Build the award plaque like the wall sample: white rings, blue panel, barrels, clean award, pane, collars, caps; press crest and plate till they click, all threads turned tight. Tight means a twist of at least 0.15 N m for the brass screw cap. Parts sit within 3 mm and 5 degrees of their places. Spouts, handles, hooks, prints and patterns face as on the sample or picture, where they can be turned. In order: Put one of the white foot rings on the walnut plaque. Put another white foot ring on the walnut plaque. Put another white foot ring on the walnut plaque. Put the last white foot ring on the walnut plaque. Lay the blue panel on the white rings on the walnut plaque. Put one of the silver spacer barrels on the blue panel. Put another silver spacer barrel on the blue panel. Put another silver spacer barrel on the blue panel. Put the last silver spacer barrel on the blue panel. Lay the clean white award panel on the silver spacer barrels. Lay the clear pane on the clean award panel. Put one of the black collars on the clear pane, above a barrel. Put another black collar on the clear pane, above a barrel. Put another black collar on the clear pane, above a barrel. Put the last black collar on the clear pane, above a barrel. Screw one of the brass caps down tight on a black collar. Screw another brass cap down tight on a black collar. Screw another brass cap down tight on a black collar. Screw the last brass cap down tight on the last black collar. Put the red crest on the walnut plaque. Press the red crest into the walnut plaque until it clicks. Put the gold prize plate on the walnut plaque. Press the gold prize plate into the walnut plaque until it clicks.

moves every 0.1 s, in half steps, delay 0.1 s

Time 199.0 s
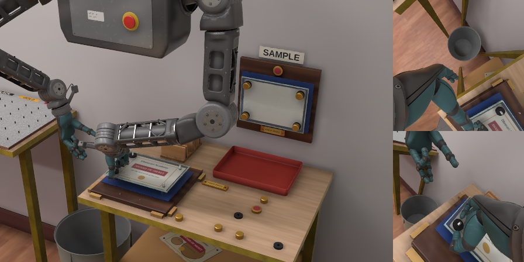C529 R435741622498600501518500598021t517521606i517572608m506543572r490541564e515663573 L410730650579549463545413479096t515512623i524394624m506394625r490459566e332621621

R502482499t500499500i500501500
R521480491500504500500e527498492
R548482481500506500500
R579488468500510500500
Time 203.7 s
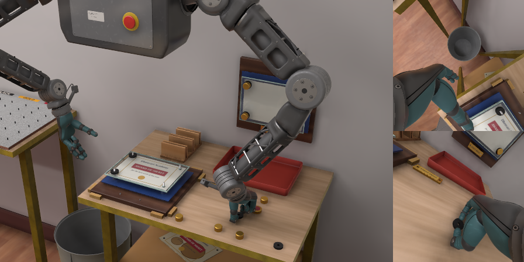C529 R536755582500600500558501581011t518528606i518565607m506543570r490540562e570632553 L410730650579549463545413479096t515512623i524394624m506394625r490459566e332621621

R486470505500498500500t500505498m500500497r500500497
R471454512500496500500
R451434518500494500500i501494497m500500497r500501497
R437422523502492499500
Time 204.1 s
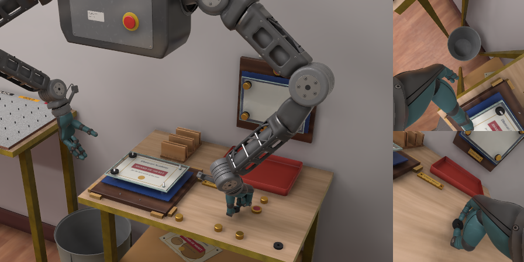C529 R531749584499600499557501582011t518528607i518564608m506543567r490540559e572629552 L410730650579549463544413479096t515512623i524394624m506394625r490459566e332621621

R425420527500492500500
R415432530500490500500m500501498r500501499
R403454534500490500500e476532505
R395474537501492502500e460552510
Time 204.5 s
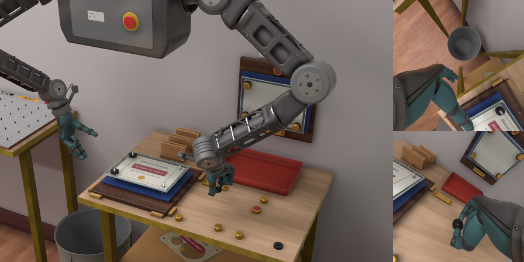C529 R516734589500600499552501586011t518528607i518564608m506544564r490542557e572627551 L410730650579549463544413479096t515512623i524394624m506394625r490459566e332621621

R390490541501492502500m500501499r500501499e447564513
R389498539500492500500e437568510
R392500537500492500500e431566515
R397500536500492500500e429560516
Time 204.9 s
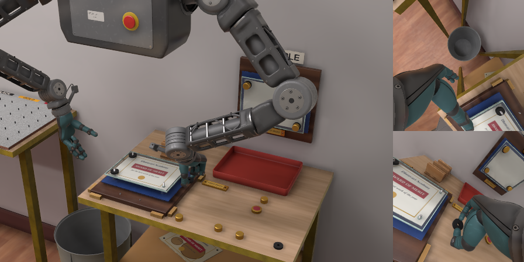C529 R494732597500600499547501588012t518528607i518564608m506545563r490543556e563639553 L410730650579549463545413479096t515512623i524394624m506394625r490459566e332621621

R415500530500494500500e441546515
R440502521500496500500
R470500510
R491500504500498500500
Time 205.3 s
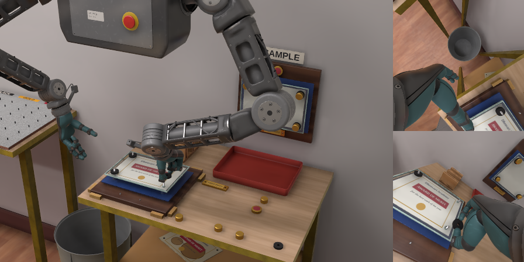C529 R479732602500600500543500590012t518528607i518564608m506545563r490543556e551649555 L410730650579549463545413479096t515512623i524394624m506394625r490459566e332621621

hold
hold
hold
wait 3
R496510501500500503500
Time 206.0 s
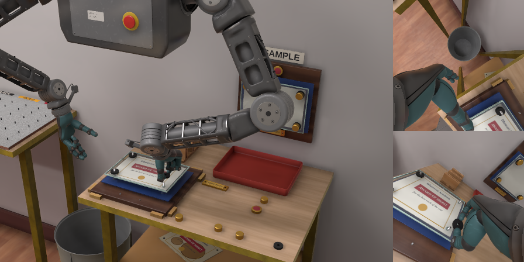C529 R478732602500600500543500590012t518528607i518564608m506545563r490543556e550649556 L410730650579549463545413479096t515512623i524394624m506394625r490459566e332621621

R491520502498500507500
R491524502498500507500
R494520502
R498518501500500503500
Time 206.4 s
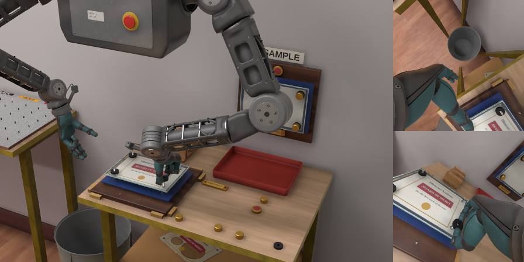C529 R477735602496600498543503590012t518528607i518564608m506545563r490543556e549650556 L410730650579549463545413479096t515512623i524394624m506394625r490459566e332621621

R498516501
R500518500
R500518500
R500518500
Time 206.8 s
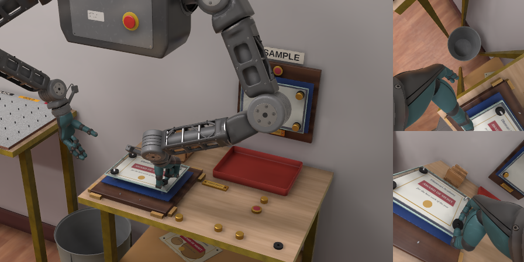C529 R477739602495600498543503590012t518528607i518564608m506545563r490543556e548651557 L410730650579549463545413479096t515512623i524394624m506394625r490459566e332621621

R500512500
R500508500
hold
hold
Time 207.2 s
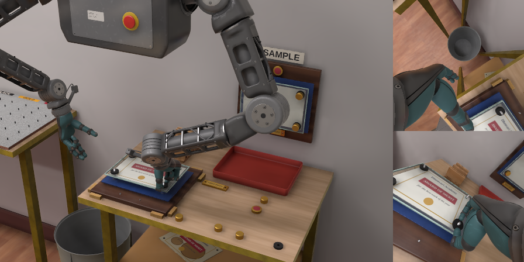C529 R477741602495600498543503590012t518528607i518564608m506545563r490543556e547651557 L410730650579549463545413479096t515512623i524394624m506394625r490459566e332621621

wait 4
Rt500504498i501495498
Rt500502499i500498499
Rt500499500i500501500
Rt500497500i500503500
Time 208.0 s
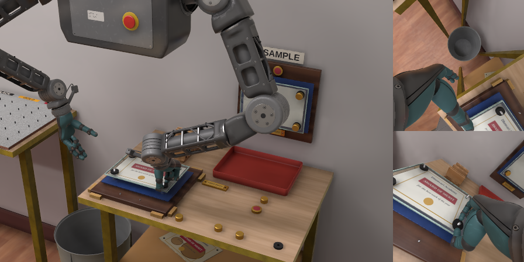C529 R477741602495600498543503590012t517528607i518565608m506545563r490543556e547652557 L410730650579549463545413479096t515512623i524394624m506394625r490459566e332621621

Rt500495500i500505500
Rt499494500i499506500m500499504r500499504
Rt499497500m500498507r500499505
Rm500498508r500499505
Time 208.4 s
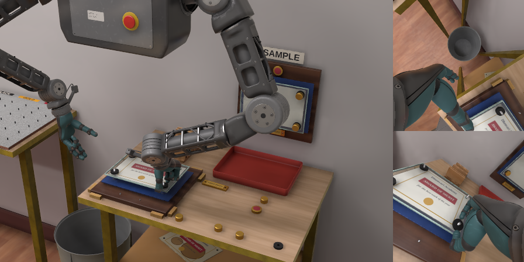C529 R477741602495600498543503590020t517522607i517570608m506544565r490542558e547652557 L410730650579549463545413479096t515512623i524394624m506394625r490459566e332621621

Rm500500506r500499505
Rt500501499m500501504r500499505
R500498500m500501503r500499504
R500490500m500500502
